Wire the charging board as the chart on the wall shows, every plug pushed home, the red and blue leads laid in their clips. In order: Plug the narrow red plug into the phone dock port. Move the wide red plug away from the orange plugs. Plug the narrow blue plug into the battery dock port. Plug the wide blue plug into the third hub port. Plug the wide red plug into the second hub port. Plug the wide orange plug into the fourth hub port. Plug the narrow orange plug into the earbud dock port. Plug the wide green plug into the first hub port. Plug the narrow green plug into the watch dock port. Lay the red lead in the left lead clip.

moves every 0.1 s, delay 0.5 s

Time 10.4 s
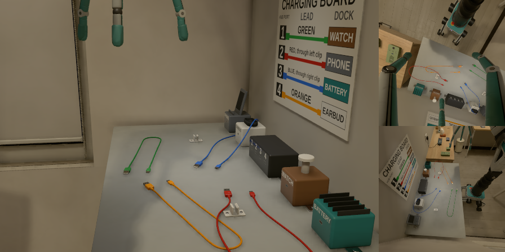C515 R474503400500600500500500600175t500404700i583548700m417548700e452447314

R499499501
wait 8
R499500501
R499504501t500506500i495497500m505497500
R498511501t500512500i490494500m510494500
R498522501t500512500i490494500m510494500
R499532502t500511500i491495500m509495500
R500539502t500511500i490495500m510495500
R500540501t500511500i490495500m510495500e507518494
R499533501t500511500i491495500m509495500
R498523501t500511500i491494500m509494500
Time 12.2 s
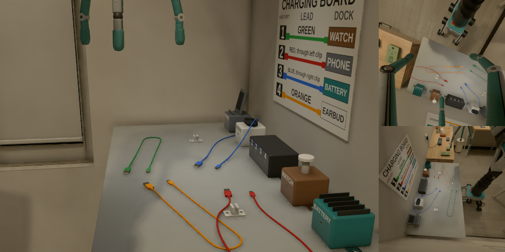C515 R474505400500600500500500600161t500413700i575543700m425543700e452448313

R498512501t500511500i491494500m509494500
Rt500511500i490494500m510494500
Rt500511500i490494500m510494500
Rt500511500i490494500m510494500
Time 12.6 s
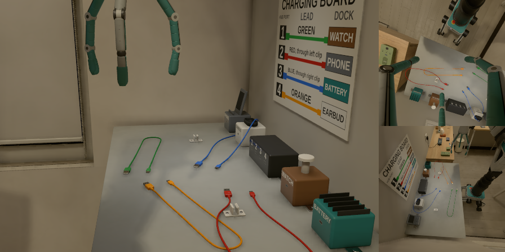C515 R474518401499600500500500600133t500427700i563537700m437537700e455453312

Rt500511500i490494500m510494500
Rt500512496i490494499m510494499
Rt500512486i490494490m510494490
R499498502t500512476i489494479m511494479
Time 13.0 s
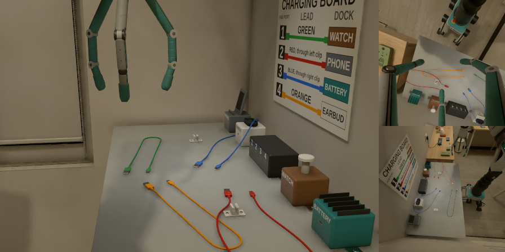C515 R474523400500600500500500600105t500442700i552530700m448530700e455456311

R498498502t500512473i490494470m510494470
Rt500511482i491495478m509495478
Rt500510492i492495489m508495489
Rt500509499i492495498m508495498
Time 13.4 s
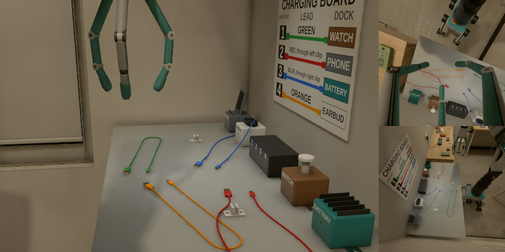C515 R474523400500600500500500600075t500457697i539522699m461522699e455456311

Rt500510500i490494500m510494500
Rt500506497i493496497m507496497
Rt500502500i498500500m502500500
R499500501t500501499i498499499m502499499
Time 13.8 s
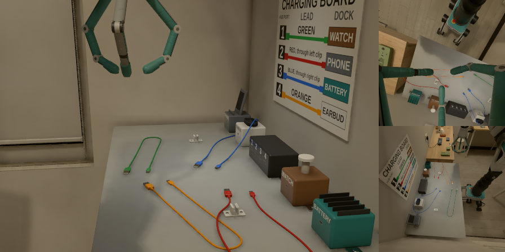C515 R474523401500600500500500600042t500473668i524514668m476514668e455456311

Rt500510496i489494495m511494495e500500499
Rt500502501i498499501m502499501e499497499
Rt500506498i493496497m507496497e499495499
R499500502t500495504i505503504m495503504
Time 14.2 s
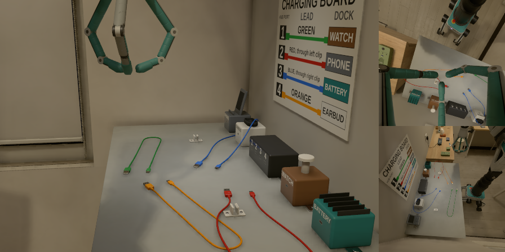C515 R474523401500600500500500600019t500484666i514508666m486508666e455456311

Rt500497502i504502502m496502502e499494498
Re498492498
Re497488498
Re498489498
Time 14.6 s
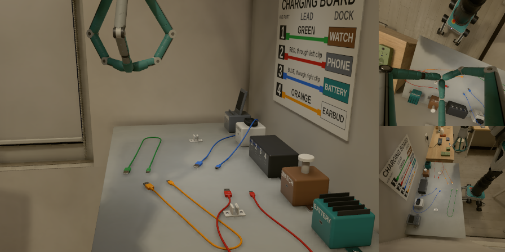C515 R474523401500600500500500600008t500489666i509505665m491505665e455455311

Re498488498
Re499488498
Re499487498
Re499487498
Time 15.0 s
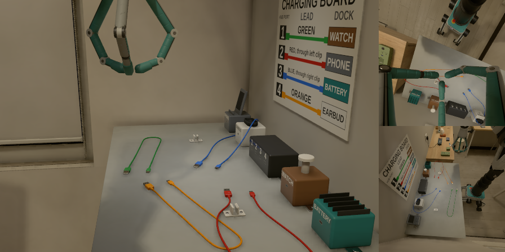C515 R474523401500600500500500600016t500486668i513507667m487507667e455452312

Re499487498
Re500488498
Re500487498
Re500486499
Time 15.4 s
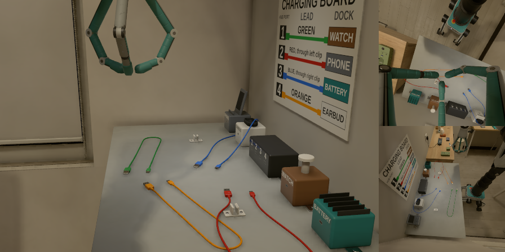C515 R474523401499600500500500600016t500486668i513507667m487507667e454448312

Re500487499
R499499501e500488498
Re501490499
Re501489499
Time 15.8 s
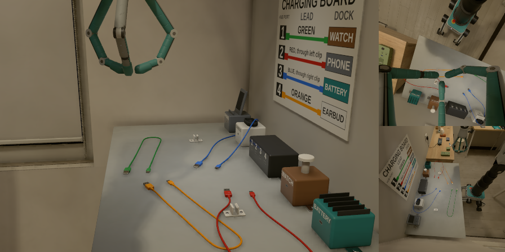C515 R474523401499600500500500600016t500486668i513507667m487507667e454443312

Re501489499
R499498501e501489499
Re501490499
Re501492499
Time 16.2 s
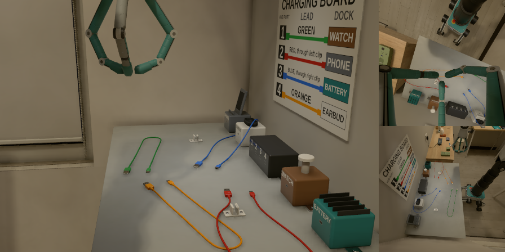C515 R474523401499600500500500600016t500486668i513507667m487507667e455438312

Re501494499
hold
Re500497498
hold
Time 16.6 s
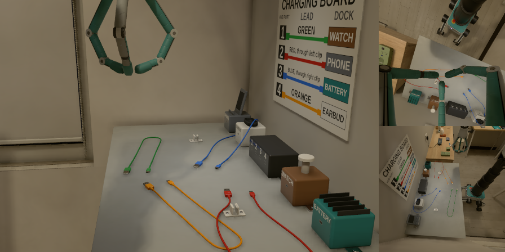C515 R474523401499600500500500600016t500486668i513507667m487507667e455434313

hold
hold
hold
hold
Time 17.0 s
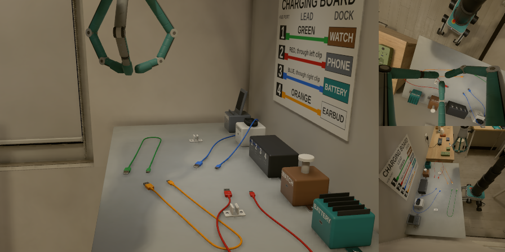C515 R474523401499600500500500600016t500486668i513507667m487507667e456431313

R500498502
R502499504502500499500
R507500507504500497500
R512501511507500495500
R517500514509499493500
R521499517512499492500
R525498520515499490500e495522483
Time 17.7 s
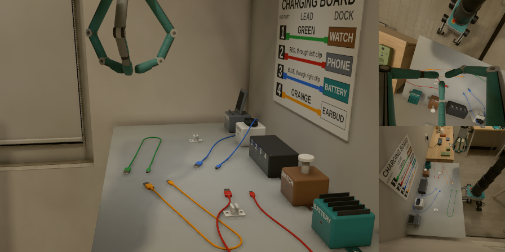C515 R474523401500600500500500600016t500486668i513507667m487507667e456431313

R529497521517499488500e493527479
R533494521518498486500e492529478
R536490521520497484500e490530476
R538485520521497482500
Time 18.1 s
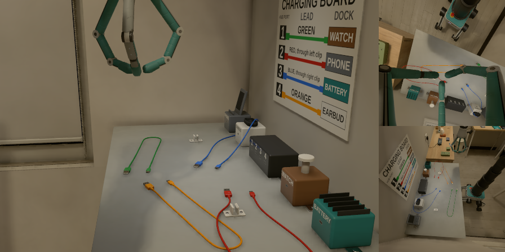C515 R478523404504600507500493600016t500486668i513507667m487507667e456433312

R537482517521496480500
R536477514521495478500
R533473510521494476500
R528471505520493474500
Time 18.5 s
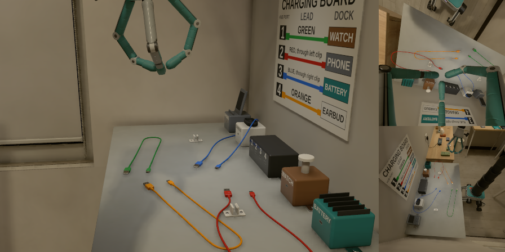C515 R488523412516596525496476597016t500486668i513507667m487507667e454440306

R522469499519491473500
R515468493517490471500
R508469487514489469500
R500473481510489468500e461534469
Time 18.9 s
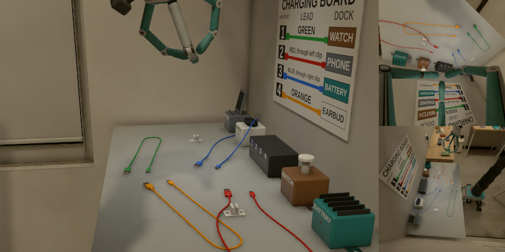C515 R503516420534581547484455588016t500486668i513507667m487507667e450450299

R491478477506487467500e458529469
R481485475501486467500e456523469
R472491473496483465500e454519470
R466494470490481462500
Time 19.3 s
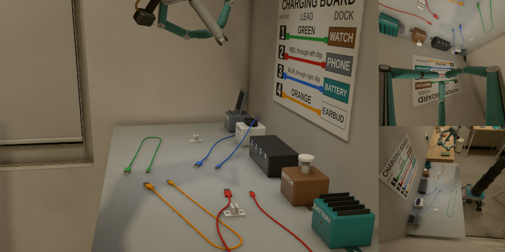C515 R513504421549556567461446574016t500486668i513507667m487507667e442461289

R462497467483479458500
R458504464477477456500
R454516463472476457500e453490473
R452531460468474461500e455488476
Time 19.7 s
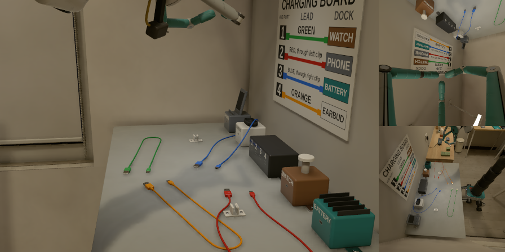C515 R512494415554530578433460562016t500486668i513507667m487507667e429471279

R451545456464474465500e456486479
R453556449462474470500e458482481
R454562442461474475500e460481484
R456564435460474480500e463479486
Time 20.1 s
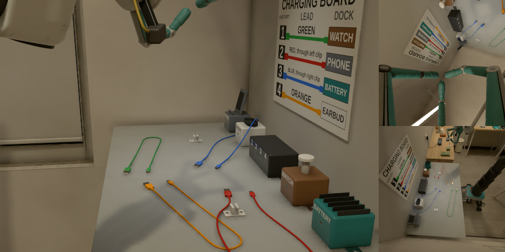C515 R499493404547520586412507546016t500486668i513507667m487507667e413473269

R458564428460475484500e466478489
R461561423461476488500e469478491
R464555420462478492500e472480493
R467547419464481496500
